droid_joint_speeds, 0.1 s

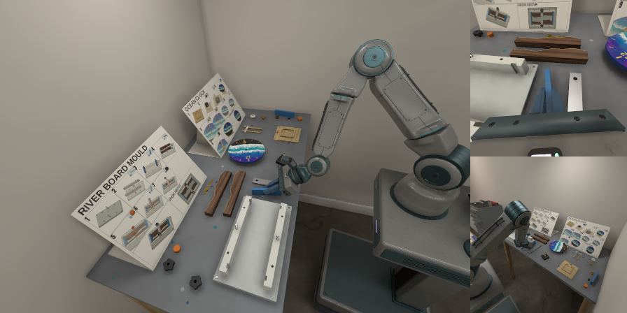R joints 28 45 46 136 13 -43 138, 561 135 30, 74 28 -61, 36 -93 0, 11. Torso joints 519. Base. Camera 384 656 704, 38 -65 -66, -90 -43 -9

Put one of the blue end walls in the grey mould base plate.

[0.04, -0.15, 0.06, 0.02, 0.07, 0.11, 0.02, 1.00, 0.002, 0.000, 0.000, 0.00]
